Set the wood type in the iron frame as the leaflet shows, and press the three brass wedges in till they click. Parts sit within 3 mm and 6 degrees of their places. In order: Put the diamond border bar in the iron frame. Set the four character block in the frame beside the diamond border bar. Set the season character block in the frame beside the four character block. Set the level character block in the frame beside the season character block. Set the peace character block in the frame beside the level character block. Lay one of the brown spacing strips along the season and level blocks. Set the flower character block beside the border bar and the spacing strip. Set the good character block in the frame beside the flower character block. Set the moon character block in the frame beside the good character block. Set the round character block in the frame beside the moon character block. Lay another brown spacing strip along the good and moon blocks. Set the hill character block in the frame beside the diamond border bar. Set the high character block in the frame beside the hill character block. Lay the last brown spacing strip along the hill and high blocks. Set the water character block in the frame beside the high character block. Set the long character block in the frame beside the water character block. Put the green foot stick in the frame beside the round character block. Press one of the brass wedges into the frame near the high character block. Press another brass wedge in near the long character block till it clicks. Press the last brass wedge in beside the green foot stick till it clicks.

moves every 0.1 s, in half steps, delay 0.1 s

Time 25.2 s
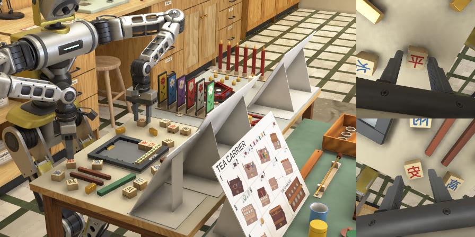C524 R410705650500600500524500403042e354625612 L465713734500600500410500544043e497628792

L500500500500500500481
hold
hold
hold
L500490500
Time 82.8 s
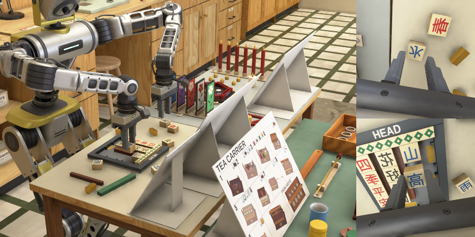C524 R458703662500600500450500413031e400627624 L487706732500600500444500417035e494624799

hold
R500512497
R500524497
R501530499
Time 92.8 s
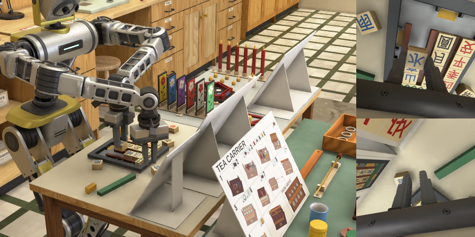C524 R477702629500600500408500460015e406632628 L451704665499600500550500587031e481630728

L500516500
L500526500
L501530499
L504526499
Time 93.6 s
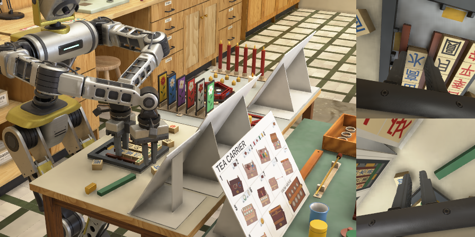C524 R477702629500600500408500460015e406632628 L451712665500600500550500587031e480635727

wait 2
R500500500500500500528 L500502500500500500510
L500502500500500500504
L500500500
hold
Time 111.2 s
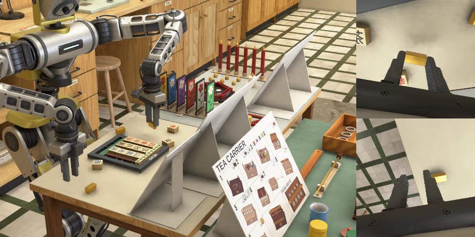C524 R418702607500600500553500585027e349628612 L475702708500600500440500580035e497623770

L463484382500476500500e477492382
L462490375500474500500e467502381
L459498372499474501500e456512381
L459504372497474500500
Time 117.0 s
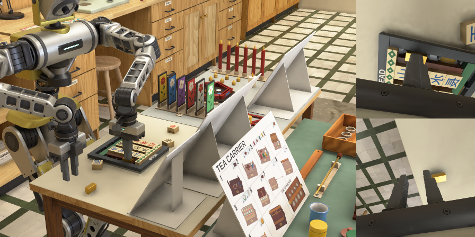C524 R418702607500600500553500585027e348628612 L457710652500600500414500550000e472636719

hold
L500526500
L500508500
L500488500
L500484500
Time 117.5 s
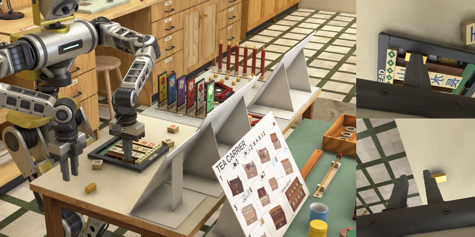C524 R418702607500600500553500585027e348629612 L457710652500600500414500550000e472635719

hold
hold
hold
R500500500500500500520 L498486513500492500540
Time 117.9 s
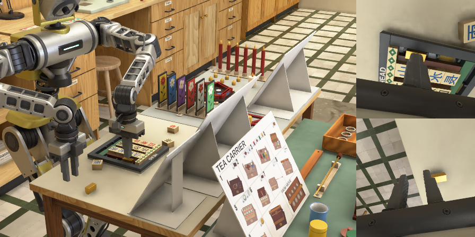C524 R418702607500600500553500585027e348629612 L457708652500600500414500550000e473634720

R501500501 L495472532500482500540
R513500504 L489472561500468500538
R530500507 L484480586500454500500
R547506513 L482486602500446500500e546456561
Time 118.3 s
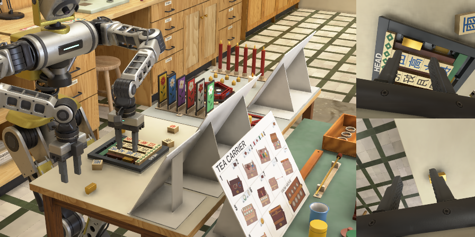C524 R420702607500600500553500585047e351628612 L456703661500600500406500534047e481628728

R555514516 L479488607501442501500e542456565
R549518513 L479492610501440501500
R535518510 L479498610501440501500
R518512504 L478504611501442501500
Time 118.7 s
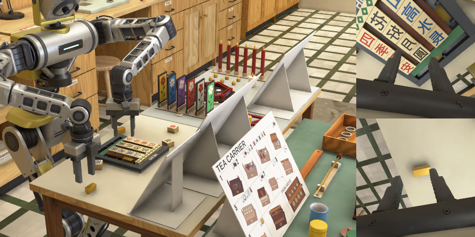C524 R430705610500600500553500585047e362629612 L451701684500600499400500492047e489619742

L479508610501442501500
L481512603501444501500
L482516593503450500500
L486520575503460500500
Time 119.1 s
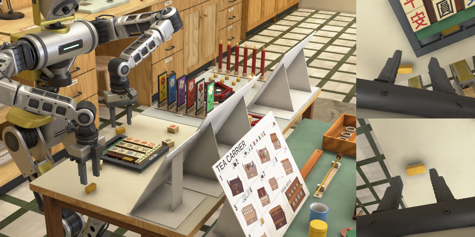C524 R432706610500600500553500585047e363629612 L447702704500600499410499457047e492617752

L490520552500470500500e507504521
L494514528500484500500
hold
hold
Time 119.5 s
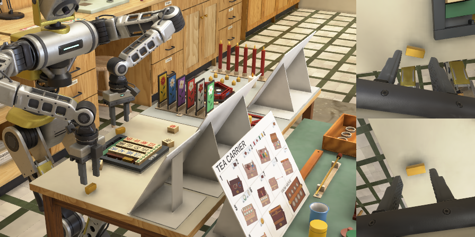C524 R432706610500600500553500585047e363629612 L445706716500600499422500437047e494618757

hold
R499516501500502500500
R499532501
R499536501500502500500
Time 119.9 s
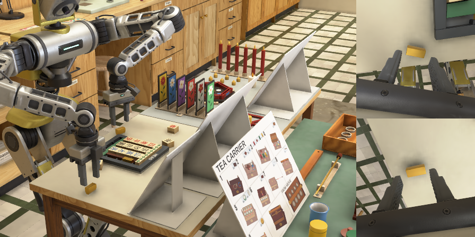C524 R432709611500600500554500584047e363630612 L445706716500600500422500438047e494618757

R500528500
R500516500
hold
hold
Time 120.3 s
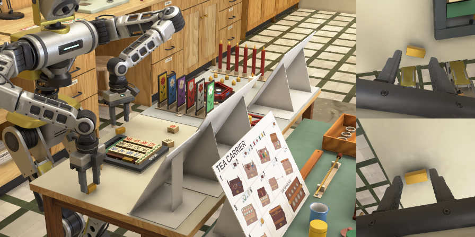C524 R432713611500600500554500584047e364632612 L445706716500600500422500438047e494618757

hold
R500500500500500500481
hold
R500500500
hold
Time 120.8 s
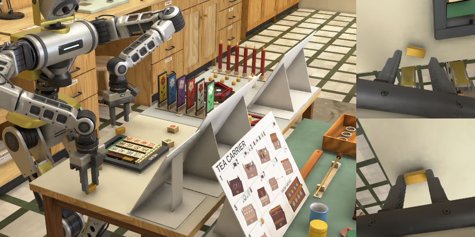C524 R432713611500600500554500584035e364632612 L445706716500600500422500438047e494618757

R500490500500500500492
R500474500
R504454507500506500500
R505438520500518500500
R509442541500538500500
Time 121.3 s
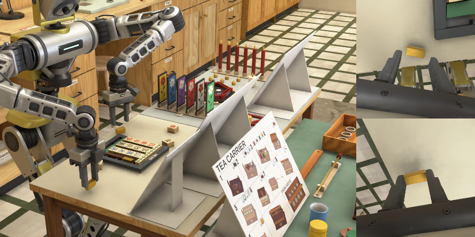C524 R432706612500600500557500582035e363629612 L445706716500600500422500438047e494618757

R516462568500560500500e517478503
R522482588501578501500e532478505
R526492598501588501500
R526496601500590500500
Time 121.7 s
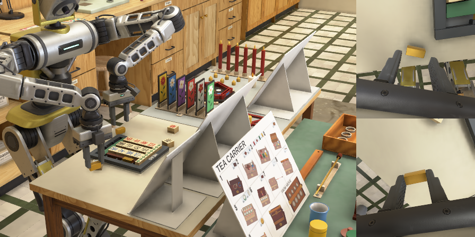C524 R436699627500600500588500547035e369624613 L445706716500600500422500438047e494618757

R524502602500592500500
R523508598501590501500
R522514591501584501500e562496518
R519516577500572500500e559498520
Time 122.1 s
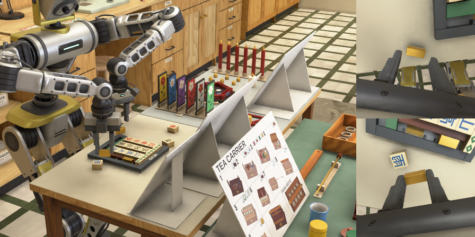C524 R441700648499600500599501483035e382624616 L445706716500600500422500438047e494618757

R514520560500554500500e544500516
R508518537500534500500
hold
R501500501501504499500
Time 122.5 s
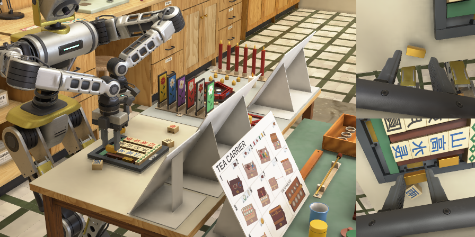C524 R443704659499600500587500451035e389624619 L445706716500600500422500438047e494618757

hold
hold
R500512500 L500516500
R499524501 L500532500
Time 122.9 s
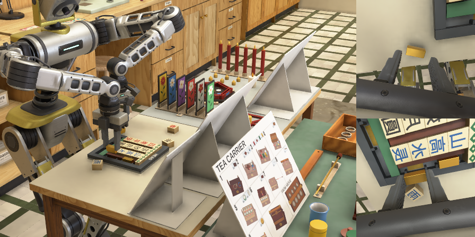C524 R443704659500600500587500450035e389624618 L445706716500600500422500438047e494618757

R499528501 L500536500
R500522500 L500528500
R501520501 L499516501
R501516501
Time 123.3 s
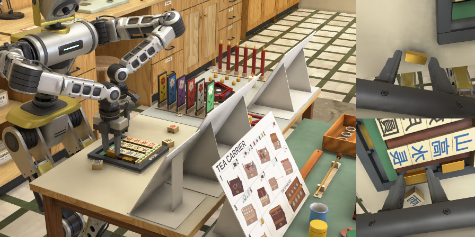C524 R443709659500600500587500450035e390628619 L445713716500600500422500438047e495623755

R501510501 L500500500
hold
hold
hold
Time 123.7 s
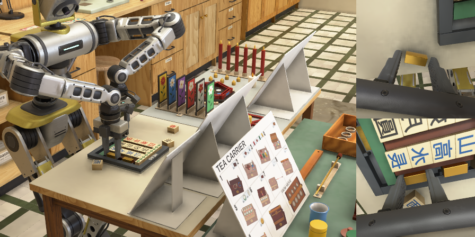C524 R444711660500600500587500450035e391628619 L445713716500600500422500438047e495623755

R500508500
R500516500
R500520500
R500524500
R500524500
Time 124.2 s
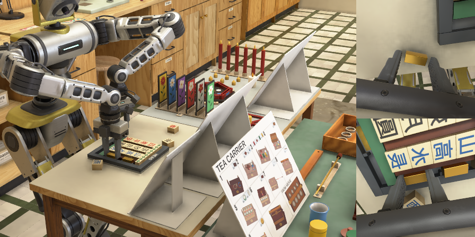C524 R444712660500600500587500450035e391629619 L445713716500600500422500438047e495623755

R500520500
R500508500
R500496500
R500494500
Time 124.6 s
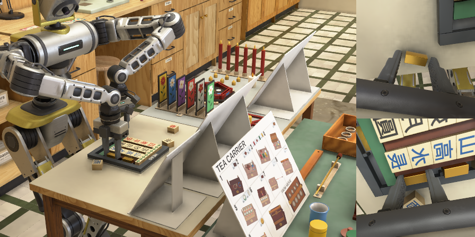C524 R444712660500600500587500450035e391629619 L445713716500600500422500438047e495624755

hold
hold
hold
R500500500
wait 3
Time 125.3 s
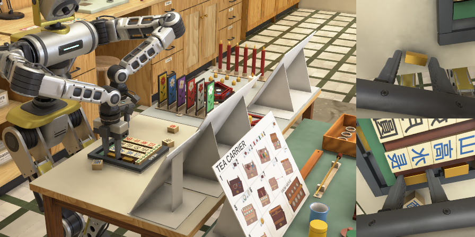C524 R444712660500600500587500450035e391629619 L445713716500600500422500438047e495623755

R500500500500500500510 L500500500500500500481
hold
hold
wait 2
R500486500 L500500500500500500492
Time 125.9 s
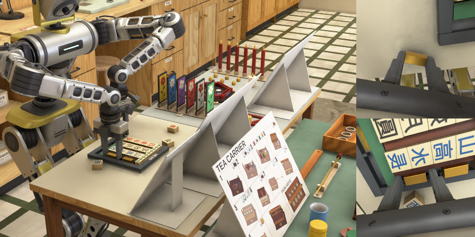C524 R444712660500600500587500450045e391629619 L445713716500600500422500438035e495623755

R499468499
R493456490 L500486500
R486452477 L500468500
R478444460 L497450489500496500500
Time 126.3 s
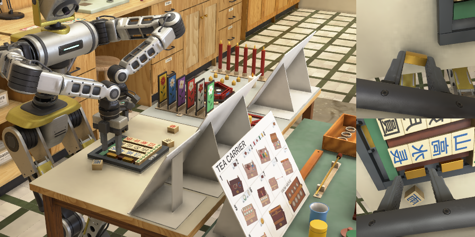C524 R443706659500600500587500450045e389626618 L445712716500600500422500438035e495623756

R469438443 L495440472500492500500
R464438435 L488452439501480499500
R461440432 L484476409500470500500e471488430
R464448435 L480496394501466501500
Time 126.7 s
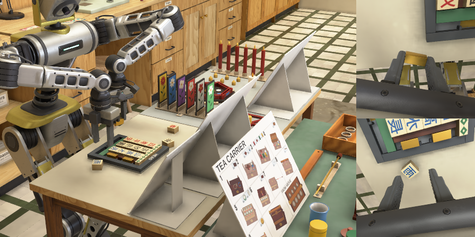C524 R436692646501600500587500450045e371620614 L443701707500600500429500430035e491616749

R467456440 L481506395500466500500
R472470452e453492498 L484514415499470499500
R479484464e469494500 L489518438497478500500
R490494479 L495514463497488500500
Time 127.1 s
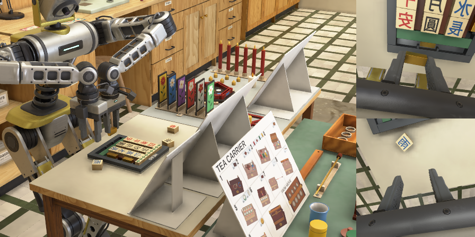C524 R429683634500600500587500450045e360619613 L440703687500600501447501415035e484620734

R497500491
hold
hold
hold
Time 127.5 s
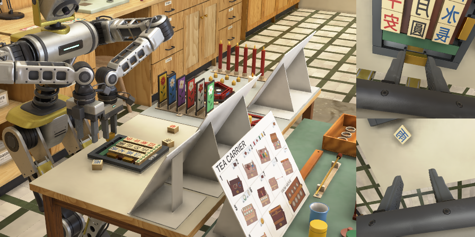C524 R428683632500600500587500450045e359619613 L439704684500600500450500413035e483621733

hold
L500512500
L500524500
L500528500
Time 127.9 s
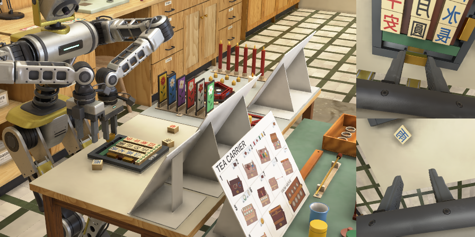C524 R428683632500600500587500450045e359619613 L439707684500600500450500413035e483622733

L500524500
L500520500
L500516500
L500510500
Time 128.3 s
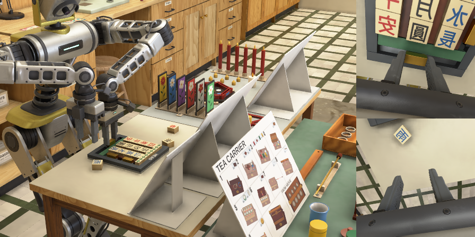C524 R428683632500600500587500450045e359619613 L439711683500600500450500413035e483625732

hold
hold
L500510500
L500518500
L500522500
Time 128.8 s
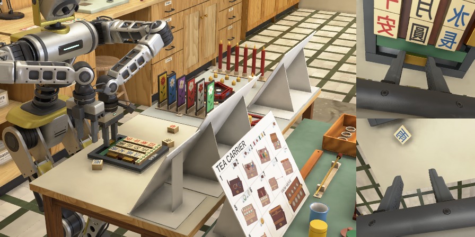C524 R428683633500600500587500450045e359619613 L439712683501600500450500413035e483625731

L500526500
hold
L500520500
L500508500
L500496500
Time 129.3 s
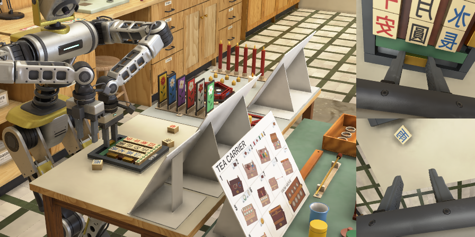C524 R428683633500600500587500450045e359619613 L439712683501600500450500413035e483626731

L500494500
hold
hold
hold
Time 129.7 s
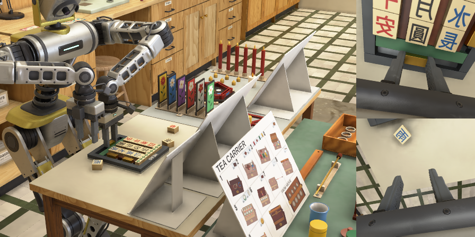C524 R428683632500600500587500450045e359619613 L439712683501600500450500413035e483626731

L500500500500500500500
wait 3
L500500500500500500510
hold
hold
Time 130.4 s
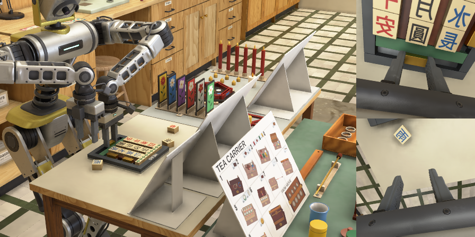C524 R428683632500600500587500450045e359619613 L439712683501600500450500413040e483626731

hold
hold
L500486500
L501468501501500501500
L515454513
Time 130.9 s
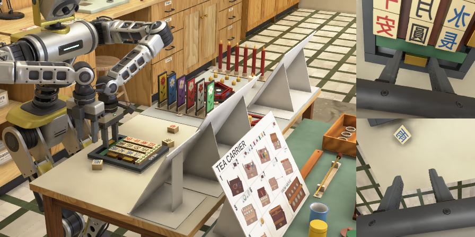C524 R428683632500600500587500450045e359619613 L439710683500600500450500413045e483624732

L532448530
L553442549
L571440564
L585442576
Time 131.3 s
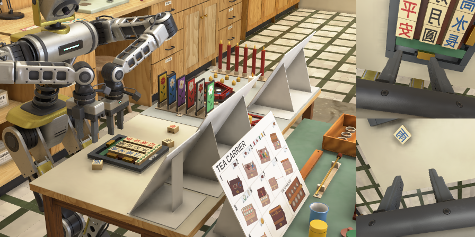C524 R428683632500600500587500450045e359619613 L448698691500600500450500413045e490616747

L591448582
L587458577
L581470572e510490613
L566484559
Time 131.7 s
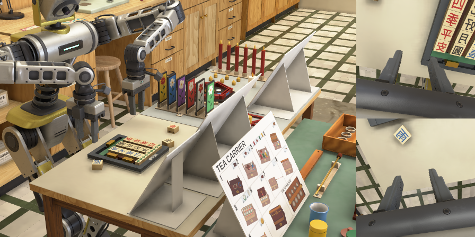C524 R428683632500600500587500450045e359619613 L467688707500600499450499413045e495613774

L549498544
L528504526
L511502509
hold
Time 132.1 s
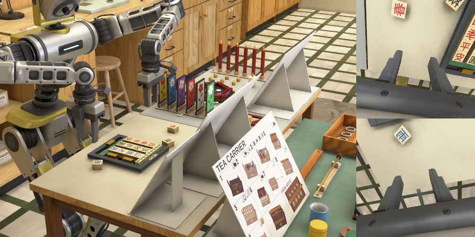C524 R428683632500600500587500450045e359619613 L475687716500600500450500413045e495614783

hold
hold
hold
hold
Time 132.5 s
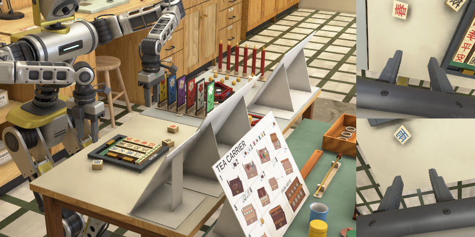C524 R428683632500600500587500450045e359619613 L475687715500600500450500413045e495614782

hold
hold
hold
hold
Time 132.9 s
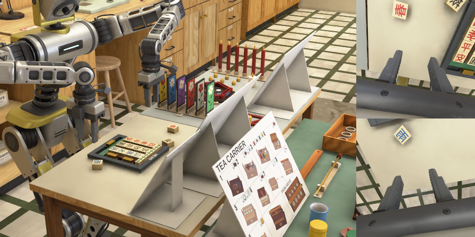C524 R428683632500600500587500450045e359619613 L476687715500600500450500413045e495614782

hold
hold
hold
hold
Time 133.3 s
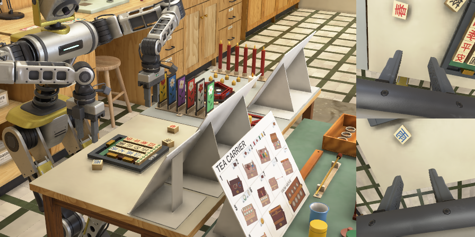C524 R428683632500600500587500450045e359619613 L476687715500600500450500413045e495614782

done
